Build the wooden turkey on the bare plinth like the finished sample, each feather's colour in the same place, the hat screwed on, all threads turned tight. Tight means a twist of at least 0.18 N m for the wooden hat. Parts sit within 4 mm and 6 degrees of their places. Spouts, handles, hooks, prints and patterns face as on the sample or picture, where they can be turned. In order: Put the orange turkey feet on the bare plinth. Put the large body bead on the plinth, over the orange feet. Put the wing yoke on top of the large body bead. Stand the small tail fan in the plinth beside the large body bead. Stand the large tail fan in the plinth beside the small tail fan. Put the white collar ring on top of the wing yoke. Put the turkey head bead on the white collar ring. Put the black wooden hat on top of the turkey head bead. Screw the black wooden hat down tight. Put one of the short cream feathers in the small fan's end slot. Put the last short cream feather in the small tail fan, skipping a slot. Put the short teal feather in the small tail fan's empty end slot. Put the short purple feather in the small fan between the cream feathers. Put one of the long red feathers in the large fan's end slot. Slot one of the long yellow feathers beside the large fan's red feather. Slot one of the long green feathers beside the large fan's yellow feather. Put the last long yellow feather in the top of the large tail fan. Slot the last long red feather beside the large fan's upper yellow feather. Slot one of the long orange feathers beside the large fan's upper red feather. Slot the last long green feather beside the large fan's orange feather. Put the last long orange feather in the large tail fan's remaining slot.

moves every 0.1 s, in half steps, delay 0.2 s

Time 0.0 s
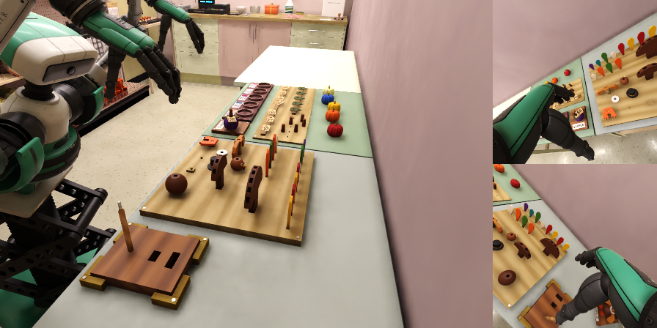C532 R457550384499600501600501502096t515488623i521606624m504606625r487607622l472604602e388560341 L453550488500600499400500498096t515512623i521394624m504394625r487393622l472396602e396549552

hold
B503504500
B509513500
B517525500
B525536499
B530543499
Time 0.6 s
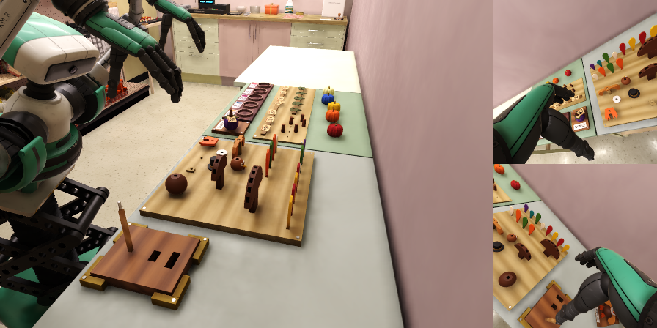C532 R458550386500600501600500502096t515488623i521606624m504606625r487607622l472604602e389560344 L455550490500600500400500498096t515512623i521394624m504394625r487393622l472396602e397549554

B531544499
B528541500
B523533500
R494498494 B515523500
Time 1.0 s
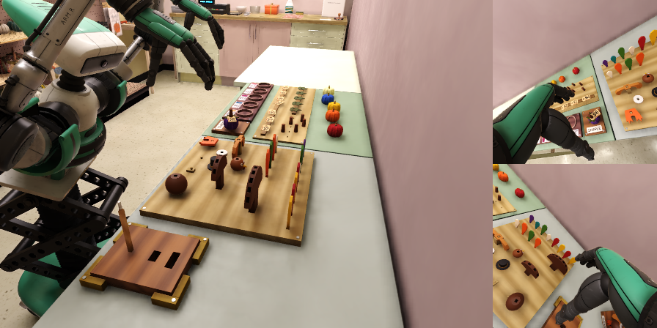C532 R471550406499600501600501502096t515488623i521606624m504606625r487607622l472604602e401560361 L468551510500600499400500498096t515512623i521394624m504394625r487393622l472396602e409549571

L494496494 B507510500
hold
hold
hold
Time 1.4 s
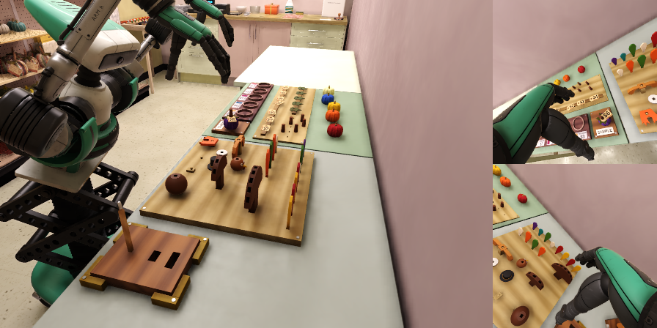C532 R477550414499600500600501502096t515488623i521606624m504606625r487607622l472604602e408560371 L474551519499600499400499498096t515512623i521394624m504394625r487393622l472396602e416549582

hold
hold
hold
hold
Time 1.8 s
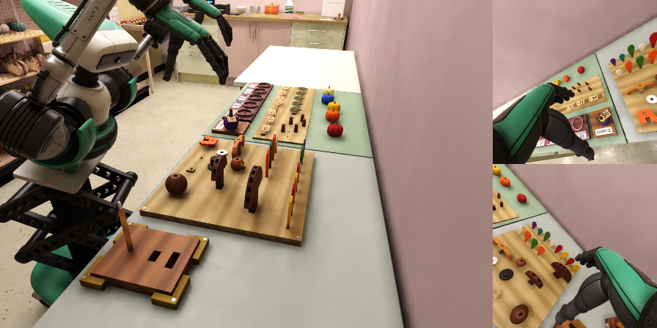C532 R476550413499600501600501502096t515488623i521606624m504606625r487607622l472604602e407560371 L473550518500600499400500498096t515512623i521394624m504394625r487393622l472396602e416549581

hold
hold
hold
Ri499500500m500495500r500499500
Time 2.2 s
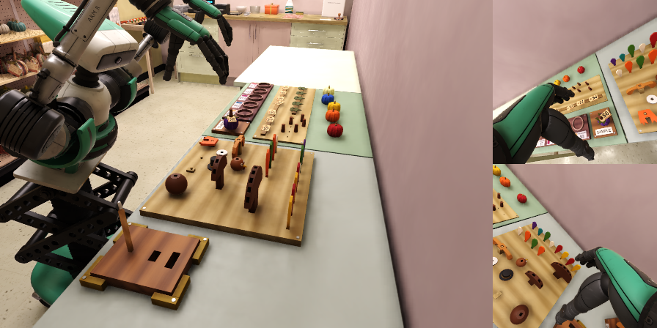C532 R476550413499600501600501502096t515488623i521606624m504606625r487607622l472604602e407560371 L473550518500600499400500498096t515512623i521394624m504394625r487393622l472396602e416549581

Ri497500500m500471496r500482501l500495503
Ri495500500m501446477r501452490l503467506
Ri495500500m502447460r502437461l507440489
Rm502468455r502456449l507442460
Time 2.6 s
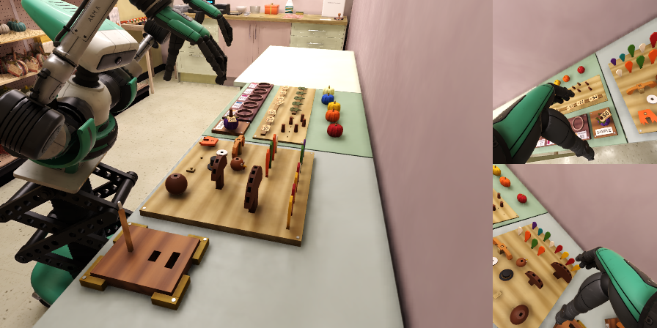C532 R476550413499600501600501502094t515488623i519606624m504588624r488595623l472601604e407560371 L473550518500600499400500498096t515512623i521394624m504394625r487393622l472396602e416549581

Rr501482461l502470454
Rr501498480l500494469
Rl501502489
Rm500500499r500500495l501500496
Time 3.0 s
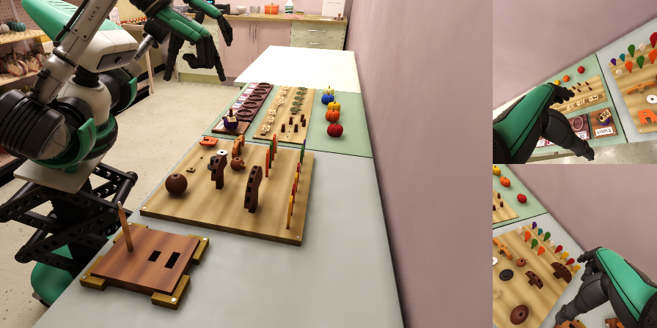C532 R476550413499600501600501502072t515488623i515605624m506544576r489540572l478538566e407560371 L473550518500600499400500498096t515512623i521394624m504394625r487393622l472396602e416549581

R502508502t500504501i500491502l501500498 L500500506
R507532513502502500500t500509502i500485502 L504500520
R514560521504502500500t500511501i500484501 L511498539
R520584530504502500500t500513500i500488500 L515498557
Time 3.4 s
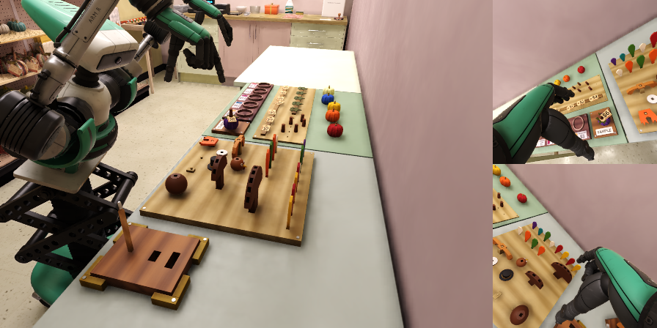C532 R476551414499600501600501502067t515490624i515600625m506544575r490540566l479539560e407560371 L473550519500600499400500499096t515512623i521394624m504394625r487393622l472396602e416549581

R523596534504504498500t500510500i500496500 L515500563
R525600534506506498500t500501500i500497500e495534484 L514500555
R523598536506504498500t500512500i501485499m500500498r500501498l500501499e497528488 L509500541
R519592538506504498500t500503500i500499500m500500499r500501500l500501500e501522492 L504498520
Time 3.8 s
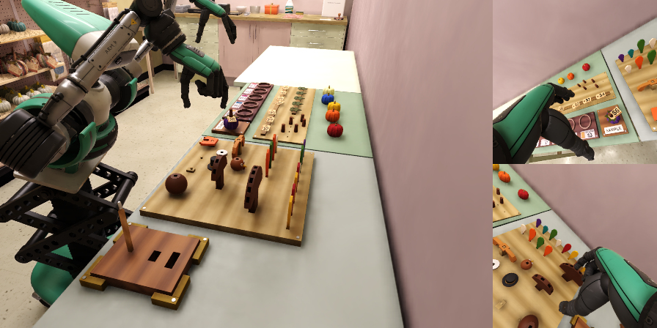C532 R481570420500600504600500499046t515504624i515587626m506544575r490540566l479539560e408567367 L476550530500600499400500498096t515512623i521394624m504394625r487393622l472396602e414553586

R512582545508506499500t500503500
R500566554510506499500t500499500m500500501r500500501l500499501
R489552563510508499500
R484540569510508499500
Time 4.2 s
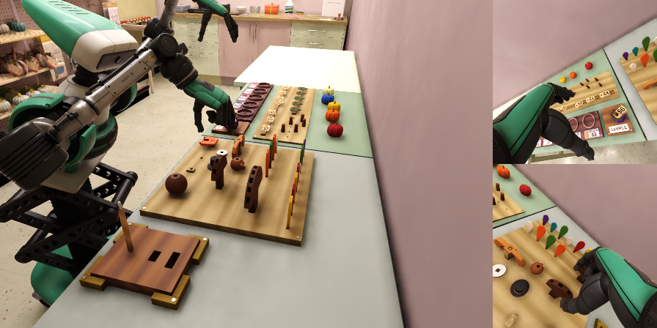C532 R484589429501600509600500495041t515508625i515584626m506544574r490541566l478540559e408572366 L477550534500600499400500498096t515512623i521394624m504394625r487393622l472396602e413554588

R482538573510508499500 L498500502
R480538573512508499500
R480538573512508499500e526490520
R482538571512508499500e528486524
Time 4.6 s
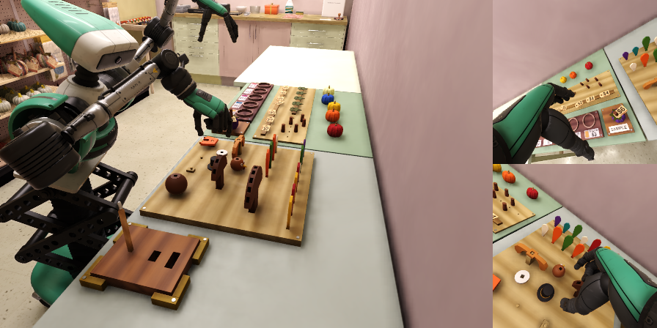C532 R481598445502599516599500489041t515509625i515585626m506544574r490540566l478539560e412573368 L477550534500600499400500498096t515512623i521394624m504394625r487393622l472396602e413554589

R482538571510508499500
R482538571510510499500
R482538571512510497500
R482538573512508497500
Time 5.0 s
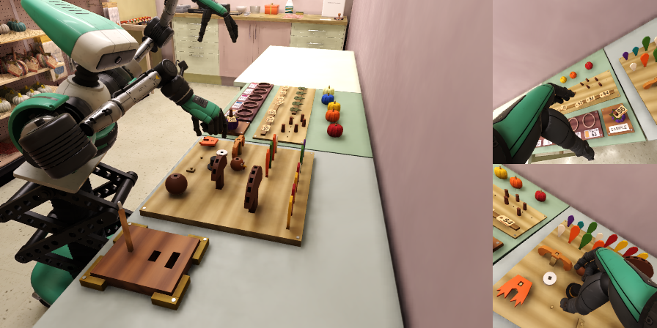C532 R477606460504597524598500483041t515509625i515585626m506544574r490540566l478539560e418571373 L477550534500600499400500498096t515512623i521394624m504394625r487393622l472396602e413554589

R482538569510508499500e541492541
R483536557508506499500e535496539
R489532541508504499500e524498530
R494526522e515504517
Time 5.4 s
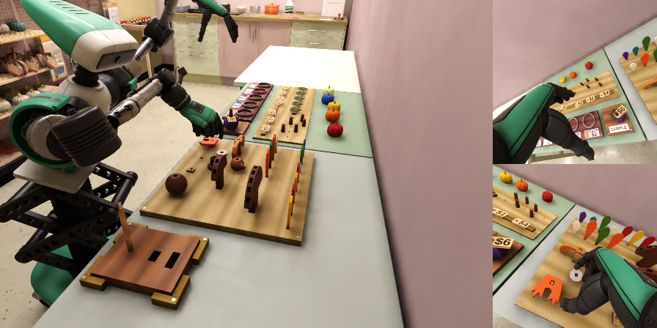C532 R473614476507595531597501476041t515509625i515585626m506544574r490540566l478539560e428569381 L477550534500600499400500498096t515512623i521394624m504394625r487393622l472396602e413554589

R499516508502502500500
hold
hold
hold
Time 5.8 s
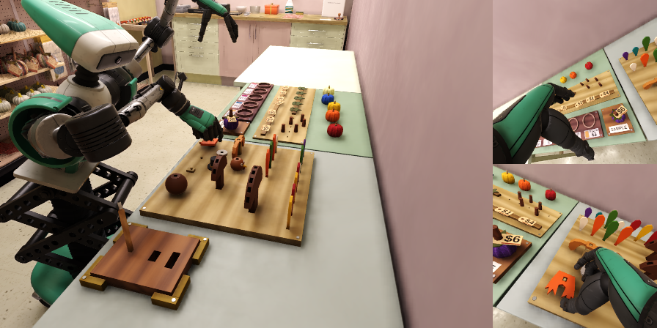C532 R472619480508594534597501475041t515509625i515585626m506544574r490540566l478539560e431570386 L477550534500600499400500498096t515512623i521394624m504394625r487393622l472396602e413554589

R498510500
R496518502500498500500t500502500i500498500
R496518502t500508500i500492500
R498512500t500511500i500489500
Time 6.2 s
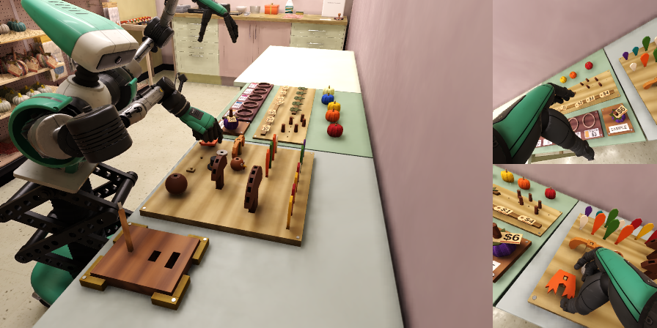C532 R472621480508594534597501475041t515509625i515585626m506544574r490540566l478539560e432570386 L477550534500600499400500498096t515512623i521394624m504394625r487393622l472396602e413554589

Rt500510500i500488500
R500502500t500509500i500493500
Rt500500499i500497499
Rt501506498i501492498m500500498r500500498l501501498
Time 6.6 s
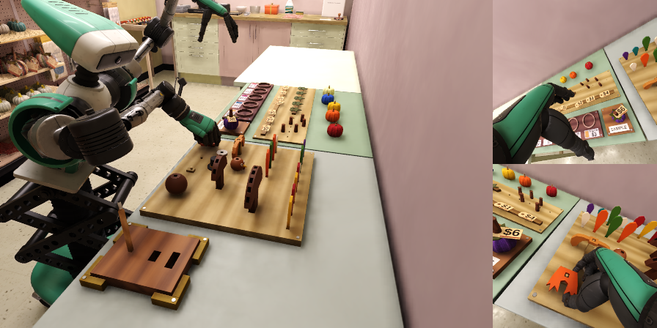C532 R471623480507594534597501475027t515517625i515576626m506544574r490540566l478539560e432572386 L477550534500600499400500498096t515512623i521394624m504394625r487393622l472396602e413554589

Rt501511497i502486497m500500497r500500497
Rt501514498m500500497l501501497
Rt500515498i501486498m500500497r500500497
Rt501514498m500500497r500500497l501500498
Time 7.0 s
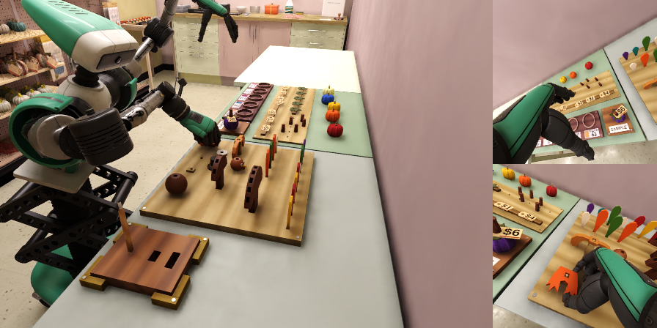C532 R472623480507594534597501475026t515518624i515574625m506544572r490541564l479540558e432572386 L477550534500600499400500498096t515512623i521394624m504394625r487393622l472396602e413554589

Rm500500497l500500498
R498498500i502485497m500500497r500500497l500500498
R498488500
R498476496m500500497r500501497l500501498
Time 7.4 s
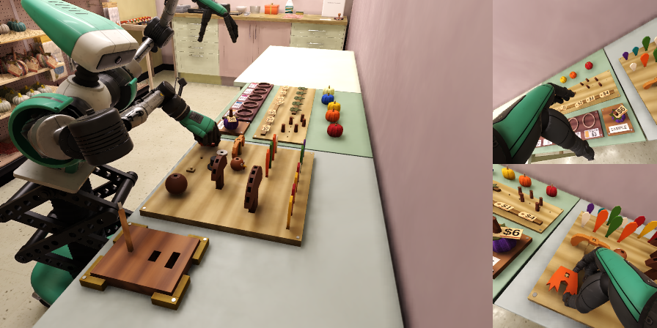C532 R472623480507594534597501475026t515518624i515574625m506544568r490540561l479540555e432572386 L477550534500600499400500498096t515512623i521394624m504394625r487393622l472396602e413554589

R498464480
R495456459m500500497r500501497l500501498
R492456429e441502439
R490460405e422516426
